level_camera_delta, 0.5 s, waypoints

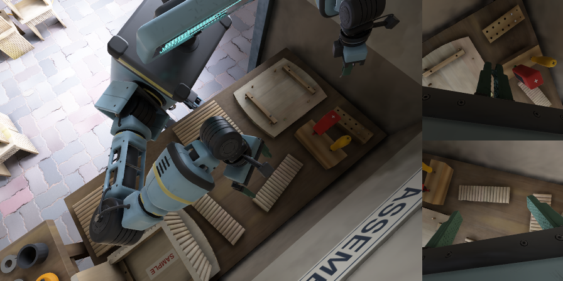R 96 585 108, 49 85 -21, -43 3 -90, 110. L 394 584 437, 31 94 -11, -10 -9 -99, 7. Base. Camera 880, -6 94 33, 100 6 0

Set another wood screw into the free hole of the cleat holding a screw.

R500500500 L346619538523462507493 B500500500
